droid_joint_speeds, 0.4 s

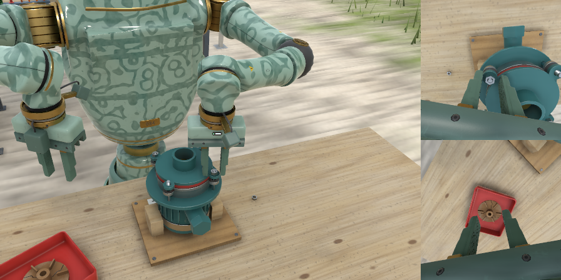R joints 117 53 -103 110 -113 108 -121, 458 -254 240, -1 0 -100, 61 79 -1, 36. L joints 91 16 -77 86 126 -125 -87, 510 45 200, 1 0 -100, -33 -94 0, 26. Torso joints 310. Base. Camera 1072 -221 720, -74 34 -58, 39 92 4

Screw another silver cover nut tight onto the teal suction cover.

[0.00, 0.00, 0.00, 0.00, 0.00, 0.00, 0.00, 0.67, 0.29, 0.04, -0.41, 0.00, 0.04, 0.47, 1.86, 0.76, 0.000, 0.000, 0.000, 0.000]
